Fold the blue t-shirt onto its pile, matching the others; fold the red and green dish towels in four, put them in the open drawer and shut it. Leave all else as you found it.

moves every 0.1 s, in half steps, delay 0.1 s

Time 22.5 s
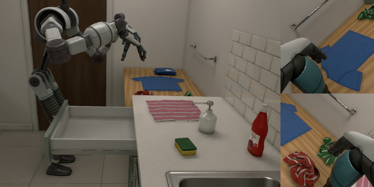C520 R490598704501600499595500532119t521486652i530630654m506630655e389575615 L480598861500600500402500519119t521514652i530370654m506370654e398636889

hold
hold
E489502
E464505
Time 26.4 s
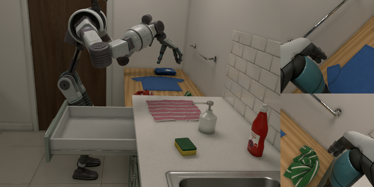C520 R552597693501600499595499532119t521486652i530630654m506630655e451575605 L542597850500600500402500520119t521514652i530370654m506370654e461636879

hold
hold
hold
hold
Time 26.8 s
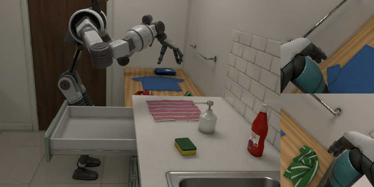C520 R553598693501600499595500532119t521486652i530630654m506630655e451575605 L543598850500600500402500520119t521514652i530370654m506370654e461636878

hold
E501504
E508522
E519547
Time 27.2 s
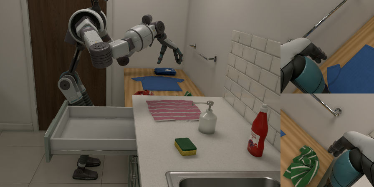C520 R553598693501600499595499532119t521486652i530630654m506630655e451575605 L543597850500600500402500520119t521514652i530370654m506370654e461636878

E527566
E526564
hold
hold
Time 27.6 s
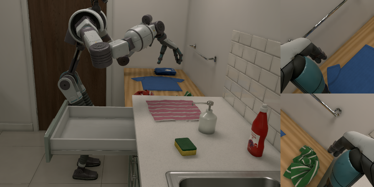C520 R552597693501600499595499532119t521486652i530630654m506630655e451575605 L543597850500600500402500520119t521514652i530370654m506370654e461636878

hold
hold
hold
hold
hold
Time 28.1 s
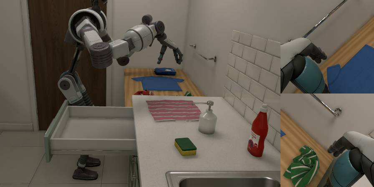C520 R552598693501600499595499532119t521486652i530630654m506630655e451575605 L543597850500600500402500520119t521514652i530370654m506370654e461636878

R492512523500502500500t500502501i500498501m500498500 L488512500t500498501i500502501m500502500e476502522
R483524546500504500500t500505501i500494501m500494500 L475524502t500495501i500506501m500506500e451502544
R479530559500504500500t500509501i500491501m500491500 L467532504t500492501i500509501m500509500e438500552
R481528560500504500500t500510501i500490500m500489500 L467530502500498500500t500490501i500510500m500511500e438496552
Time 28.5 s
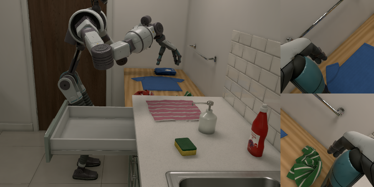C520 R550601699501600500595499530115t522490653i530625655m506626654e453578606 L540601850500600500402500520115t522510653i530375655m506374654e456636883

R482530556500504500500t500511500i500491500m500489500 L469530500t500489500i500509500m500511500e436492551
R480532555500506502500t500510500i500490500m500489500 L470530499t500489500i500510500m500511500e436490551
R480530553t500511500i500490500m500489500 L470528499498500500500t500489500i500510500m500511500e436486551
R482532556500504500500t500511500i500489500m500489500 L469530500t500489500i500511500m500511500e436484549
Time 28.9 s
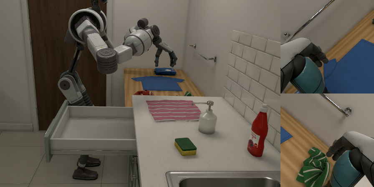C520 R546607711500600500597500526088t522503653i530612655m506612654e458584611 L533607850500600501402500519088t522496653i530388655m506388654e443635894

R481530558500504500500t500511500i500489500m500489500 L469530502t500489500i500511500m500511500e436480549
R479530557500504500500t500510500i500489500m500489500 L469530502498498500500t500490500i500511500m500511500e437478543
R480530555500504500500t500510500i500489500m500489500 L469530500t500490500i500511500m500511500e442490526
R482530554500506500500t500509500i500489500m500489500 L469530500t500491500i500511500m500511500
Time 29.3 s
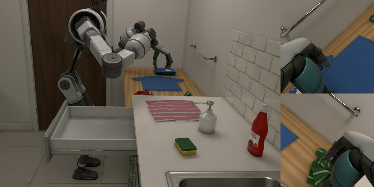C520 R542614722501600500597499523062t522516653i530598655m506599655e465592617 L526613851500600500402500518062t522484653i530402655m506402655e429630904

R482530556500506502500t500509500i500495500m500495500 L469532500t500491500i500505500m500505500
R480530555500504502500t500502500i500495500m500495500 L469530500t500498500i500505500m500505500
R480528555500504500500t500503500 L469530500500498500500t500497500
R479530557498504500500t500499500i500498500m500499500 L469530500m500501500
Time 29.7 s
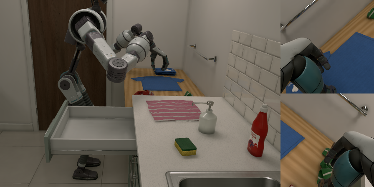C520 R538620734500600500598500519045t522524653i530589655m506590655e471601625 L520620851500600500402500518045t522476653i530411655m506410654e418632905

R480530555498504500500t500508499i500494499m500498499 L469530500t500487498i500509498m500504499
R482530556500504500500t500501500i500500499m500499500 L469530500t500498500i500500499m500501500
R482530556500504500500t500503500i500499500 L469530500i500498500
R480530555500506500500t500499500i500503500e526532549 L469530500
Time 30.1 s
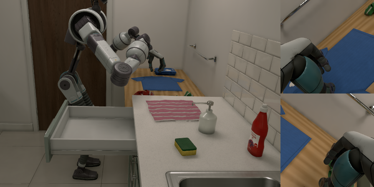C520 R534626746500600500599500516039t522528653i530586654m506588654e476609635 L513626851501600500401501517035t522469653i530415654m506413654e407635904

R480530555500506500500 L469528500500498500500m500499500
R482530556500504500500i500501500 L469530500
R480530555500504500500 L469530500
R480532553500504500500 L471532501
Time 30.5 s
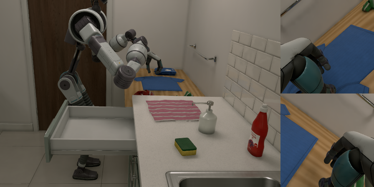C520 R530633758500600500599500512040t522528653i530588654m506588654e481617646 L506633851501600500401501516040t522472653i530412654m506412654e396637902

R481538545 L475538502
R486546534500502500500 L480546500
R489550526e494522521 L482548499
R489550526500502500500e494520519 L484548499
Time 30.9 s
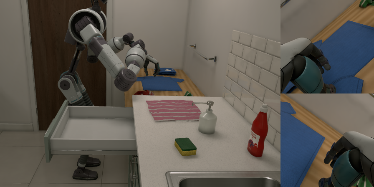C520 R527641766500600500600500510040t522528653i530588654m506588654e482624655 L501641851500600500401501516040t522472653i530412654m506412654e385638899

R489548528500502500500 L484548501
R487550528500502500500 L484550501500498500500
R487550528 L482550499
R487548528500502500500 L482548499e456508474
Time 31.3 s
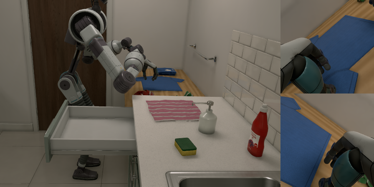C520 R524652772500600500600500508040t522528653i530588654m506588654e480629660 L498652851500600500401500515040t522472653i530412654m506412654e375640895

R487548528 L484548501e458506474
R489546526500502498500 L486546501e461502479
R493530515 L490528500e476498487
Le491500494
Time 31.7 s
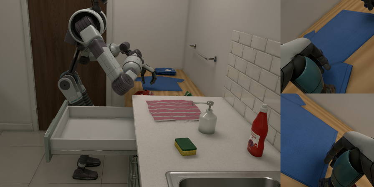C520 R522661778500600500600500507040t522528653i530588654m506588654e478635664 L494661851500600500401500515040t522472653i530412654m506412654e366641890

R500500500
hold
L500500500
hold
R502498502 L500502502
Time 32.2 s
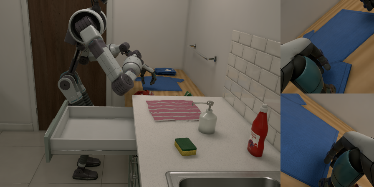C520 R522662778500600500600500507040t522528653i530588654m506588654e477635665 L494662851500600500401500515040t522472653i530412654m506412654e365641889

hold
hold
hold
Re513486496
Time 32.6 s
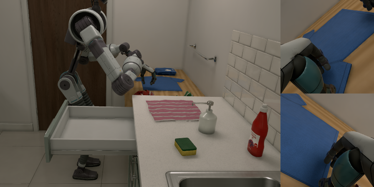C520 R522662778500600500600500507040t522528653i530588654m506588654e477635665 L494662851500600500401500515040t522472653i530412654m506412654e365641889

Re530466489
Re543452486
Re545448486 L500502500
Re543446488
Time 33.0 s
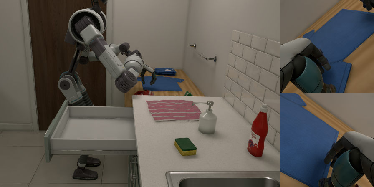C520 R522662779501600500600499507040t522528653i530588654m506588654e483629663 L494662851500600500401500515040t522472653i530412654m506412654e365641889

Re543446490
Re542446493
Re540446495
Re539442497
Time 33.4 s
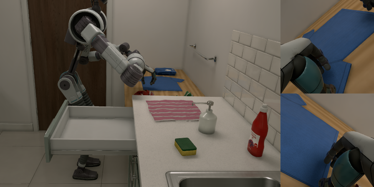C520 R521662779501600500600499507040t522528653i530588654m506588654e492618661 L494662851500600500401500515040t522472653i530412654m506412654e365641889

R502498498e537442499
Re536444501
Re536442503
Re535442506
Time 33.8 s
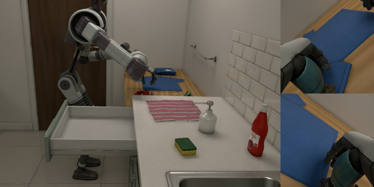C520 R522662779501600500600499507040t522528653i530588654m506588654e500606661 L494662851500600500401500515040t522472653i530412654m506412654e365640889

Re533442508
R500500500
Re510484502
L500500500
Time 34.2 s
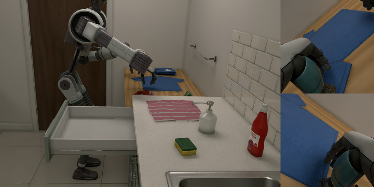C520 R522662779500600500600500507040t522528653i530588654m506588654e506596662 L494662851500600500401500515040t522472653i530412654m506412654e365640889

hold
hold
hold
R500510498 L500510500
R500518498500500502500 L498518498
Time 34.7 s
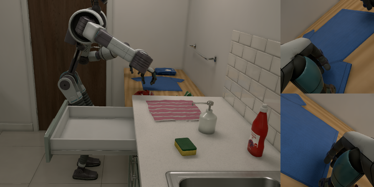C520 R522662779500600500600500507040t522528653i530588654m506588654e507595662 L494662851500600500401500515040t522472653i530412654m506412654e365641889

R498522498 L498522498
R500520498 L500522498502500502500
R500522498 L498522498
R500522498500500502500 L498522498
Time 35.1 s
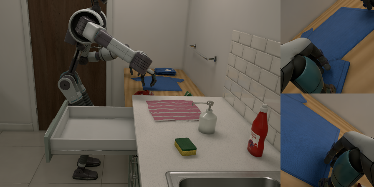C520 R522666778499600500600501507040t522528653i530588654m506588654e505597661 L494666851500600500401500515040t522472653i530412654m506412654e364641888

R498522498 L498522500
R498520498e498504502 L500520500
R500514498 L500512498
hold
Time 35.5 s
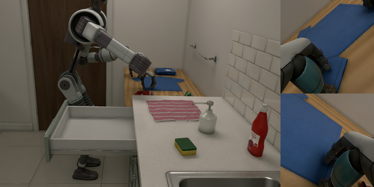C520 R521670778498600500600502507040t522528653i530588654m506588654e504599661 L493671851499600500401499515040t522472653i530412654m506412654e362642886

R500500500
hold
hold
R500502500 L500502500
R500504500 L500506500
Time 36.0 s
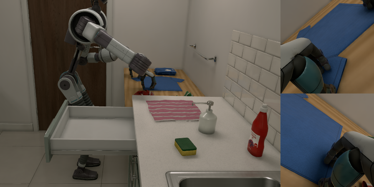C520 R521671778498600500600502507040t522528653i530588654m506588654e504599661 L493671850499600500401499515040t522472653i530412654m506412654e362642886

R500506500 L500506500
R500506500 L500504500
L500504500
L500502500
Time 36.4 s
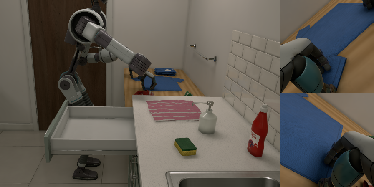C520 R521672778498600500600502507040t522528653i530588654m506588654e504599661 L493673850499600500401499515040t522472653i530412654m506412654e362642886

hold
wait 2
R500502500 L500502500
R500504500 L500504500
R500506500 L500504500
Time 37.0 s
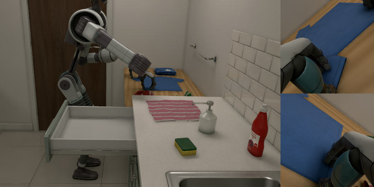C520 R521672778498600500600502507040t522528653i530588654m506588654e504600661 L493673850499600500401499515040t522472653i530412654m506412654e362642886

R500506500 L500504500
Rm500501500
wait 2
L500502500
Ri501501501 L500504500
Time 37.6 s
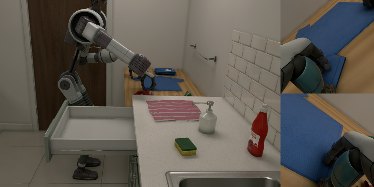C520 R522673778499600500600501507040t522528653i530587654m506588654e504600661 L493674850499600500401499515040t522472653i530412654m506412654e361642885

L500506500
Ri501502501 L502506502
Rm499501501
hold
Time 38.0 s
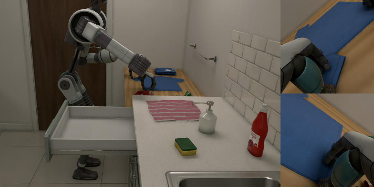C520 R522672778499600500600501507040t522528653i530587655m506588654e504600661 L493674850499600500401499515040t522472653i530412654m506412654e361642885

Lt499500500
Ri500502500
Rm500501500
hold
Rt500501500i500499500m500499500 Lt499498500i500501500m500501500
R502506500t500504500i500498500 L502502500t500495499i500502500
R504506501t501514497i500491498m501495498 L504502499t501486497i500508498m500504499
R504506501t502527493i500483496m501491497 L506504499t502474493i500516496m500508498
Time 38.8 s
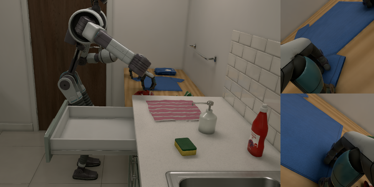C520 R522673778499600500600501507036t522530653i530586654m505587654e504600661 L493674850499600500401499515036t521470653i530413654m506413654e361642885

R504504501t503534488i500477493m501487496 Lt503466488i500522493m500512496
Rt503527490i499482494m500489497 L504500501t503473490i500518495m500511497
R504500501t502515494i499488496m500492498 L504498499t502484494i500512497m500509498
R504500499t501507498i500491498m500496500 L504500499t502487496
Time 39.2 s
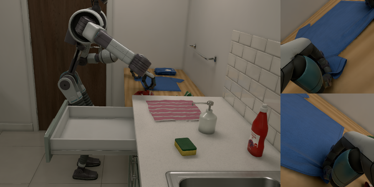C520 R522673778498600500600502507000t523558645i529570650m506574650e504600662 L495675850499600500401499515000t523445647i530427651m506425651e362642885

R506502499t501505499i500491498 Lt502489496m500503500
Rt501503500i500492498m500499501 L504500499t501492498i499511497m500502501
R504500501t501500502i500494499m500499502 L504500499t500497500i499508498m500500502
R504500501t501498502i500496499m500500502 L504500499t500499501i499507499
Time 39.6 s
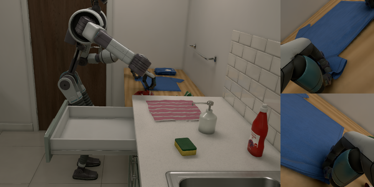C520 R523673778498600500600502507000t522557647i530570652m506571651e504600661 L495675850499600500401499515000t523445648i530427653m506429651e363643885

R506502501t501500501i500495499m500499501 L504500499m500500501
R504502501t501500501 L504500499
R504502501t501502500i500495499m500498500 L504500501t501495499i500508498m500502500
R504502501t502510496i499490496m500496499 L506500501t502490496i500512496m500504499
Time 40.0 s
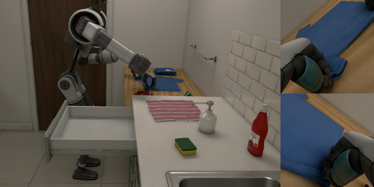C520 R524673778498600500600502507000t522555649i530569653m506570652e504600662 L496675850499600500401499515000t522446649i529428654m506429653e364643885

R504502501t502515494i499487495m500495498 L506502499t502486494i500515494m500505498
R504502499t503521490i499482492m500493497 L504502499t503478490i499520492m500507497
R504502499
Rt504519492i500482493 L502500500
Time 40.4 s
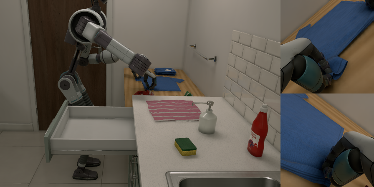C520 R525673778498600500600502507000t521557648i529568653m506566651e504599662 L497675850499600500401499515000t522446650i529428654m506433651e365644885

Rt504516493i500484494m500497499 Lt503480491i500519492
Rt504519492i500482493m500496499 Lt504477490i500521491m501506498
Rt504522489i499479491m500494498 L500502500t504475488i500523490m501507497
Rt504523489m501493498 Lt504474487i500524490
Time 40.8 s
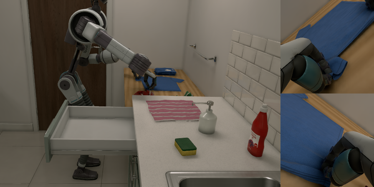C520 R526673778499600500600501507000t521557649i531567653m506565651e504599661 L497675850499600500401499515000t522445650i529428654m506433652e366644885

Rt504523489i496480491
Ri493486493m501493497
Rm500492497 Lt504473487m500507497
Rt505519490i494485493m500491496 Li499524489
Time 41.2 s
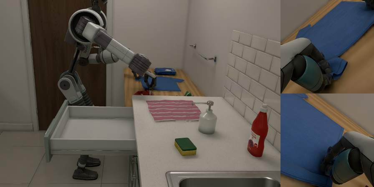C520 R525673778498600500600502507000t520563647i533562652m506565652e504600662 L497675850499600500401499515000t523445650i530428654m506433652e366644885

Ri497482491m501491496 Lm501507497
Rt507519490 Li499525489m501507497
hold
Rm502490496 Lt502473487
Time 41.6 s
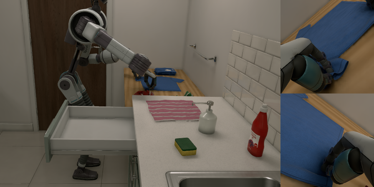C520 R525673778498600500600502507000t519563647i531562652m505566653e504599662 L497675850499600500401499515000t525444650i538431654m506435652e366644885

Li489519492m500507497
hold
Lt503474487
Li496524489
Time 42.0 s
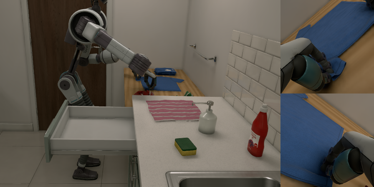C520 R525673778498600500600502507000t519563647i532562652m506565653e504599662 L497675850499600500401499515000t521441649i532430655m505434652e366644885

Rm501490495 Li497526488m502509496
hold
hold
Li498529487
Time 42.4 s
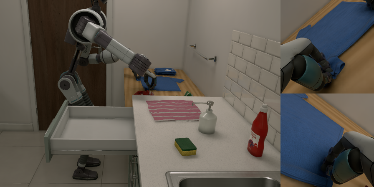C520 R525673778498600500600502507000t519563647i532562652m505565653e504599662 L497674850500600500401500515000t524442650i532427656m506436652e366644885

hold
Lt503474487m500503499
Li500530487
hold
hold
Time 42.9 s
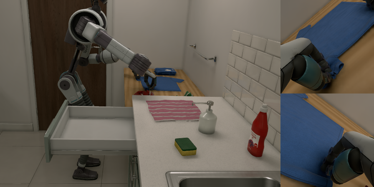C520 R525673778498600500600502507000t519563647i532562652m505565653e504599662 L497674850500600500401500515000t523441650i529426656m506441650e366644885

Lt503474486i499531487
R500500500t506517492i497483492m501491496
R500496500t504505498i498491496m501496498e504492501
R500492500t502489505i498503501m500502501 Lt504473486
R502490502t501482506i497509503m500505502 Lm501502499
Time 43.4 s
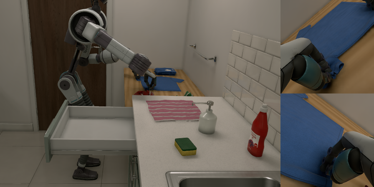C520 R525673778498600500600502507000t520563647i534560652m505565653e504599662 L497674850500600500401500515000t522441650i528426656m506442649e366644885

R500490502t502482506i499508502m500505502
R498486502500500498500t503479505i500510501m500508501
R498484500501500496500t503476505i500513501m500511501 Lm500502499
R498484500501500494500m500510501
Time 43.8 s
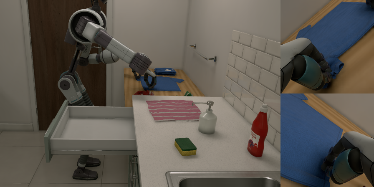C520 R525670778499600500600501507000t518560648i531566653m505568654e505598662 L497674850500600500401500515000t522441650i529426656m507442649e366644885

R494488499t501496501i498501500m501501500
R490494498499500496500t500498501i498501500m501501500
R490498498t500496501i499504500m501504500
R488500500501500496500t500491500i500509500m500508500
